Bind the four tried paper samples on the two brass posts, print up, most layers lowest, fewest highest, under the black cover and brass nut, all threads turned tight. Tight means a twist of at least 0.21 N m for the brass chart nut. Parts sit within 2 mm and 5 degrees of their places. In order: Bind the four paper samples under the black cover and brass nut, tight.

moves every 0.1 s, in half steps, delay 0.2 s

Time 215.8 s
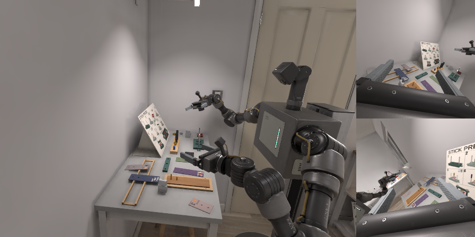C516 R527570557450507414419531550110e613604617 L516581421434507575575499566110e587623340

hold
R500496500 L500496500
R500490500e500490500 L500488500e500490500
R500478500e500478500 L500478500e502478500
R500468500e502466500 L502468500e502468500
R502458500e500458500 L502458500e498460500
R502448500e498452502 L500448500e494450498
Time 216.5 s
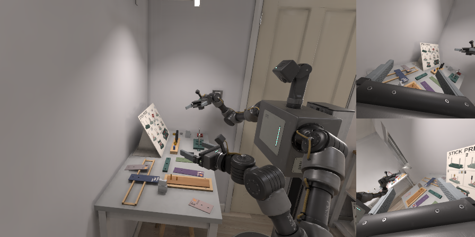C516 R527566557449507414419531550110e613600617 L516577421434507575575499566110e587619340

R500444500e496450502 L500446500e494446496
R500454500e498454500 L500454500e498454498
R500456500e500456500 L500456500e500456500
R500456500e500458500 L500456500e502456500
R500456500e500456500 L500456500e500456500
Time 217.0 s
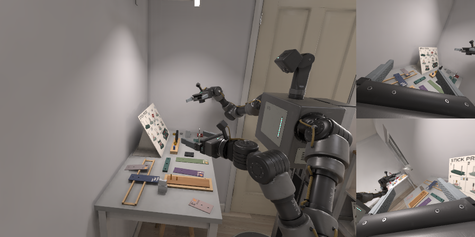C516 R527553557450507414419531550110e612588617 L516564421434507575575499566110e586607340

R500456500e500456500 L500456500e500456500
R500454500e500456500 L500454498e500456500
R500456500e500456500 L500456498e502456500
R500458500e500458500 L502456500e502458500
R500456500e500456500 L502456502e500456500
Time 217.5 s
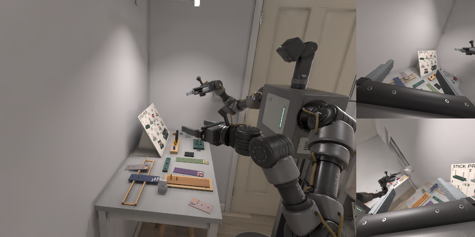C516 R527541557449507414419531550110e612576617 L516552421434507575575499566110e586595340

R500454500e500456500 L500456500e500456500
R500458500e500458500 L500458500e500458500
R500460500e500460500 L500458500e500460500
R500458500e500458500 L500458500e500458500
R502458500e502458500 L500458500e502458500
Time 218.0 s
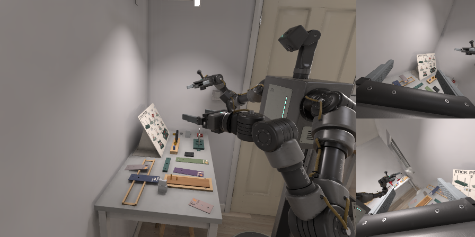C516 R527530557449507414419531550110e612565617 L516541421434507575575499566110e586584340

R502456500e502456500 L500458500e502458500
R500456498e500456500 L500456500e502458502
R500462498e502460498 L500462500e506462504
R500472500e504468498 L500472498e508472504
R500484500e502480498 L500484500e506484502
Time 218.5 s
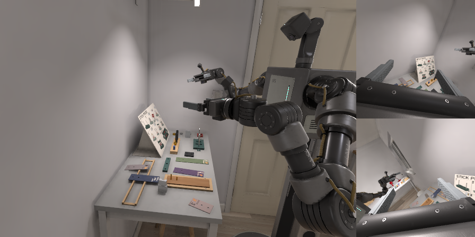C516 R527519557449507414419531550110e612554617 L516530421434507575575499566110e587573340

R500494500 Le502494500
L500498500
hold
hold
hold
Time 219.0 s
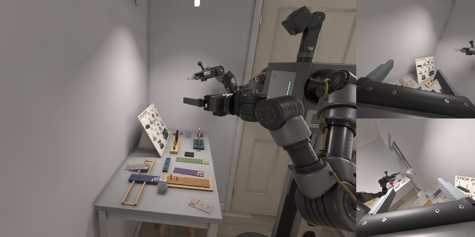C516 R527517557449507414419531550110e613552617 L516528421434507575575499566110e588571340

B501500502
B504500512
B508500528
R496500496 B513501546
L496502494 B517501559
R494500492 L498502492 B521501568
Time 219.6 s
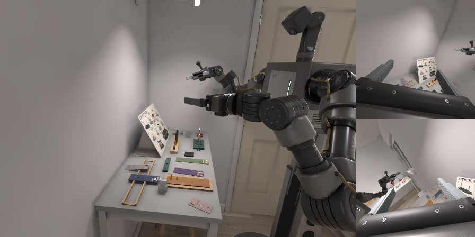C516 R521517551454507412417531546110e599552614 L517528415431507572572499570110e594571336

B522501570
B521501571
B520501569
B517501558
B514501546
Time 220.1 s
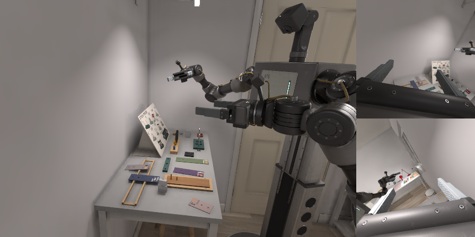C516 R493518515477507403408531524110e554552596 L523529383415507553553499585110e618571325

B509500530
R502498505 L501498504 B504500514
R504498508 L500498506
hold
R502500505
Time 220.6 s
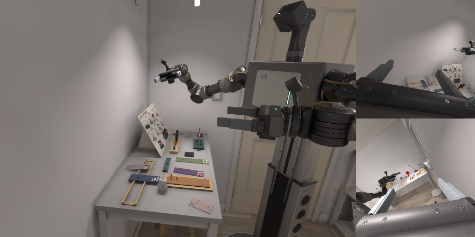C516 R484517496489507401406531513110e538552586 L529529368410507542542499591110e627571323

hold
hold
hold
hold
hold
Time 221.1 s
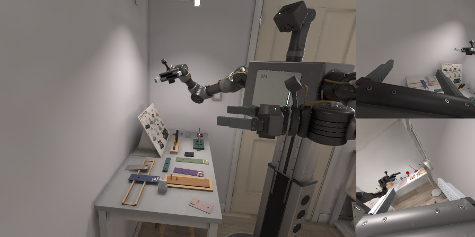C516 R484517497488507401406531513110e538552586 L529529368410507542542499591110e627571323

R503512503503502497460
R507528503509504493460
R514552503516510487460
R521574506522514482460
R526586510525516479472
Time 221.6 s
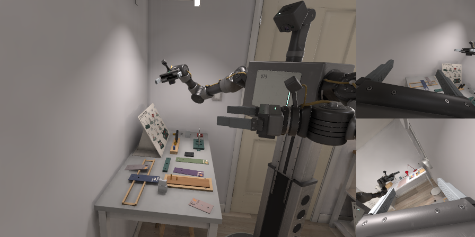C516 R485521497487511402407533516096e541552588 L529528368410507542542499591110e627571323

R527590512527516478500
R525592514528518476500
R524594511528518476500
R526594512528518476500
R527596512527520478500e525484520
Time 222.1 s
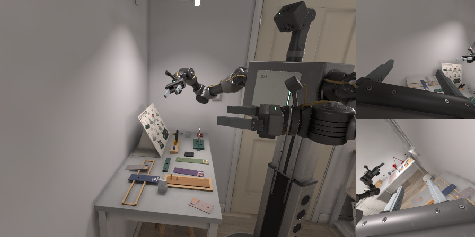C516 R491544500477537410419544539061e549553593 L529528369410507542542499591110e627571323

R529594515527520478500e521476523
R529592515527520478500
R527592514527522480500
R527594514529524481500e500478511
R527590514528524483500e492470510
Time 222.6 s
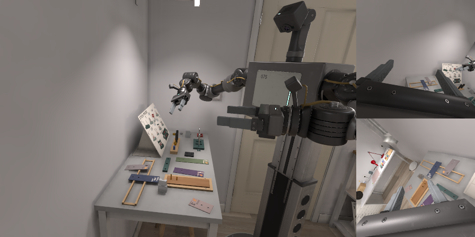C516 R498568504472562427437546563061e554550597 L529528369410507542542499591110e627571323

R528588517527526485500e485478501
R528590517525526484500e477490493
R528590517525528486500e471496487
R528590517526528486500e462508477
R528588517526528488500e457518467
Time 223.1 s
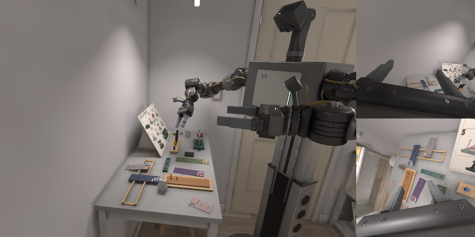C516 R505592508468581450461536584061e550546596 L529528368410507542542499591110e627571323

R530590518526528488500e455528460
R530588518525530490500e452532452
R528580517524528492500e450534445
R525574514524524494500e445528443
R525574514522522493500e441514440
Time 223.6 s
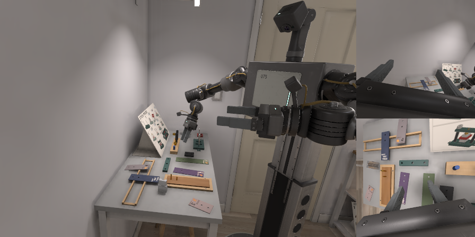C516 R512615512467592478488519597061e538553586 L529528368410507542542499591110e627571323

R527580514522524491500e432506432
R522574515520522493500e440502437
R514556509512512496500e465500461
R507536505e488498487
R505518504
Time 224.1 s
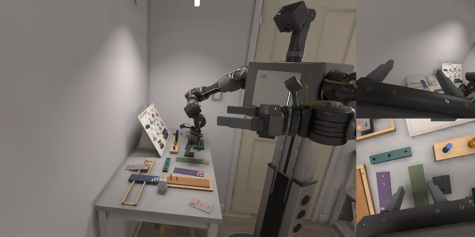C516 R517634515470595501508501600061e525555572 L529528368410507542542499591110e627571323

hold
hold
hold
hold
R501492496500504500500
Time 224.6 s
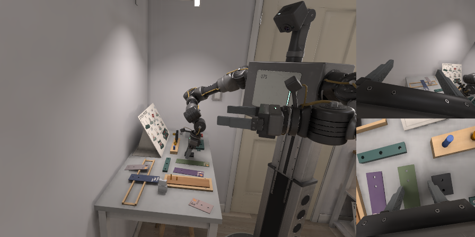C516 R518638516471596502508500600061e525555572 L529528369410507542542499591110e627571323

R502486490500508500500e473492471
R504488474500520500500e439482434
R502496460501530498500e417468396
R500502455501534498500e420464378
R498508459502534501500e435470384
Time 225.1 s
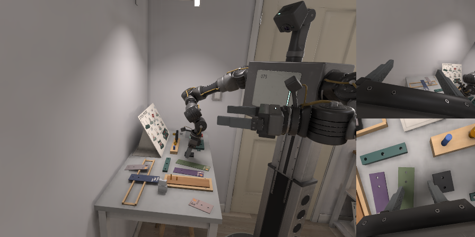C516 R519636512471596504518501598061e515551560 L529528369410507542542499591110e627571323

R501518475502522501500e462484419
R501526492502510501500e481492459
R501520503
hold
hold
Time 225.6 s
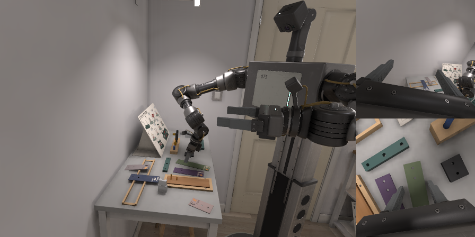C516 R519640505472595511537500593061e506547543 L529528368410507542542499591110e627571323

hold
hold
hold
R500512500
R500524500e501506496
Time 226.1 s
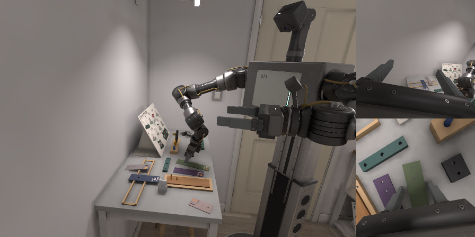C516 R519640505472595511536500593061e506547543 L529528368410507542542499591110e627571323

R501526498e498502493
R501520498e498500493
Re499500497
R502504501
hold
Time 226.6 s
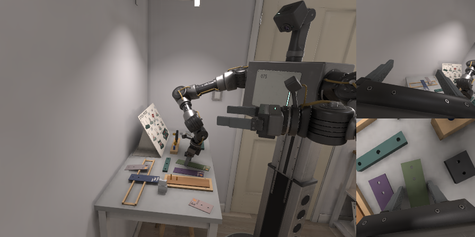C516 R519645505472595511536500593061e506548541 L529528368410507542542499591110e627571323

R499502502500500500479
hold
hold
hold
hold
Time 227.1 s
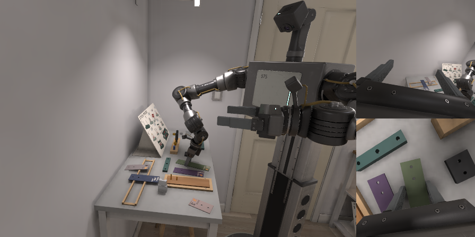C516 R519645505472595511536500593051e506548542 L529528368410507542542499591110e627571323

hold
R499488497
R498474489500498500500
R489466455500492500500e472466438
R481468420501488498500e466458402
R475472397502484501500e467452379
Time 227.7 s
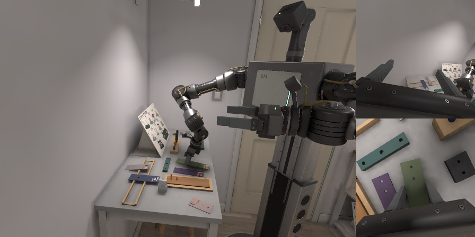C516 R518641502472596509534501594051e504545537 L529528369410507542542499591110e627571323

R473474390502482501500e480462388
R472474387500480500500e490468402
R473474390498480499500e497474416
R474476394497482501500
R477480402500482500500
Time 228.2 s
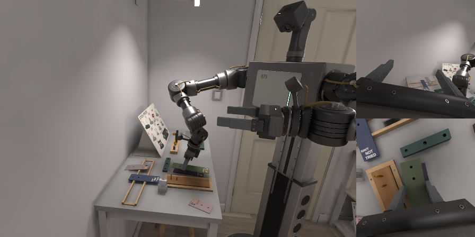C516 R512634474471596506519500598051e499535510 L529528368410507542542499591110e627571323

R484490428500488500500
R492502459500492500500
R497506486
R499502497
hold
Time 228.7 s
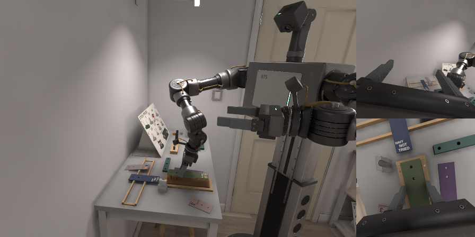C516 R508632458470595503509500600051e500534499 L529529368410507542542499591110e627571323

hold
R503502497
R506504496
R504506500
R502508501
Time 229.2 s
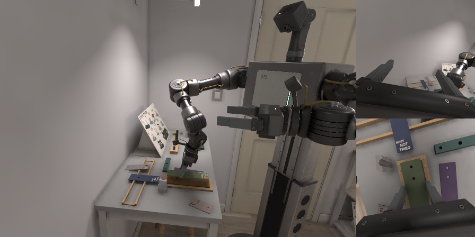C516 R508633457470595503509500600051e501534498 L529528368410507542542499591110e627571323

R499512502
R500514500
R500518500
R500522500
R502524501
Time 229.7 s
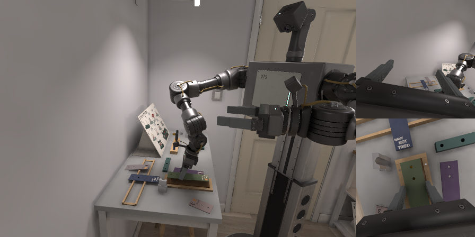C516 R509636457470595503509500600051e501537498 L529528368410507542542499591110e627571323

R502524501
R499518502
R499512502
R500506500
hold
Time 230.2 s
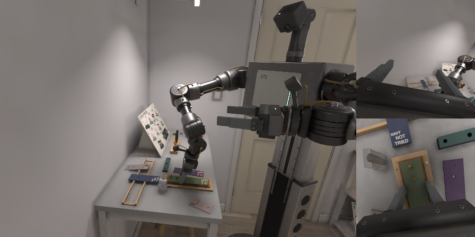C516 R509641458470595503509500600051e502541499 L529528368410507542542499591110e627571323

hold
R500500500500500500510
hold
hold
hold
R500498500
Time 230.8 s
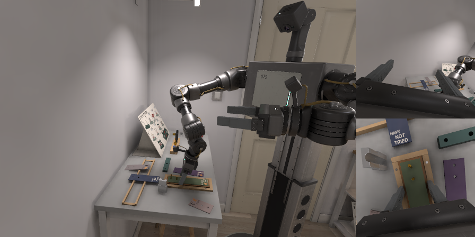C516 R509642457470595503509500600061e502541499 L529528368410507542542499591110e627571323

R500486500
R500470504
R506458524500504500500
R514458548500506500500
R522472577500510500500e489480547
R527492598500512500500e491494563
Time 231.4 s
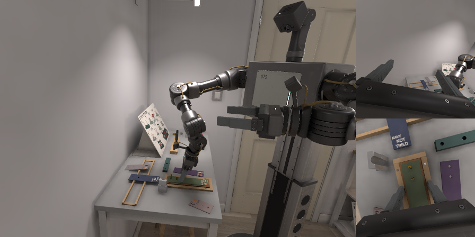C516 R509635460470595503510500599061e500536502 L529528368410507542542499591110e627571323

R527514600501512498500e496508569
R523530581501508498500
R514536548
R506534517502502501500
R500522500
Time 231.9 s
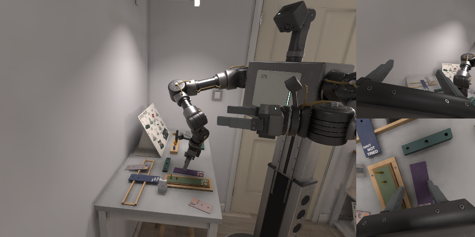C516 R515637482471596505519500598061e500539517 L529528369410507542542499591110e627571323

R501508498500500500500
hold
hold
R500510500
R500522500
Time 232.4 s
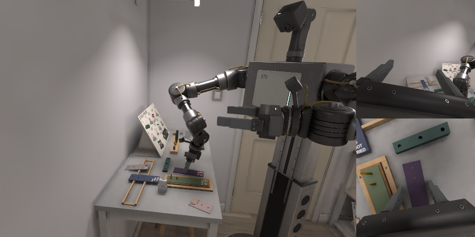C516 R516640483471596506519500598061e500541517 L529528368410507542542499591110e627571323

R500526500
R499520502
R500510500
hold
R500502500
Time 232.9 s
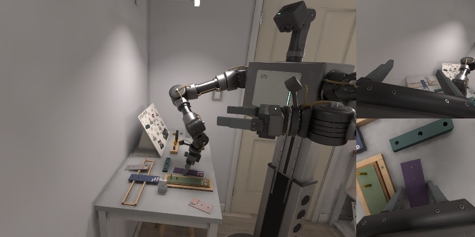C516 R516645483471596506519500598061e502544518 L529528368410507542542499591110e627571323

R500502500500500500479
hold
hold
hold
hold
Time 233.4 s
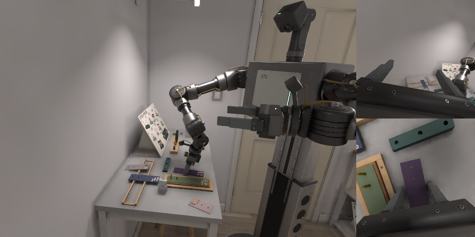C516 R516645483471596506519500598052e502544518 L529528368410507542542499591110e627571323

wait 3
R500488500
R499474497
R495452485500498500500
R491440467500496500500
R483450438500492500500
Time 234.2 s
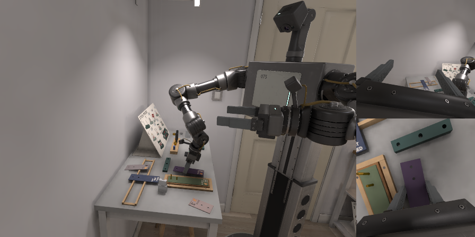C516 R515640482471596505519500598051e500541517 L529528369410507542542499591110e627571323

R475468414502490501500
R472480404502488501500e501480428
R475486412500490500500e505482436
R483496438498492499500e505490457
R492506469
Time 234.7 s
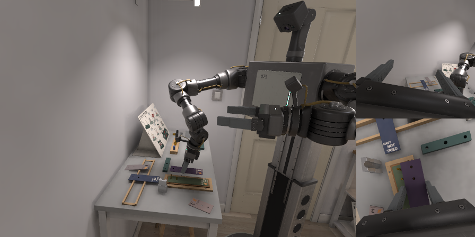C516 R510632462470595504510499599051e500534501 L529529368410507542542499591110e627571323

R497506490499498502500
hold
hold
hold
R501504498
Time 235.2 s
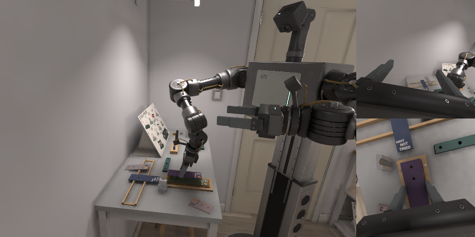C516 R509632458470595502508500600051e501534498 L529528369410507542542499591110e627571323

R501506498499500497500
R500506500
R500506500
R500512500
R500516500
